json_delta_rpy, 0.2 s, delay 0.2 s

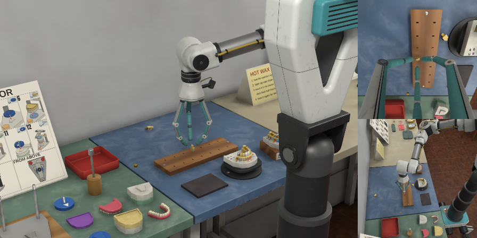R 548 -78 53, 0 0 -100, -88 48 0, 27, tips 0 -20 200, 17 10 199, -17 10 199. Base. Camera -753 879 869, 74 -52 -42, -58 -82 -1

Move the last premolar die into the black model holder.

{"arm": {"position": {"x": 0.1, "y": -0.1, "z": -9.2}}}
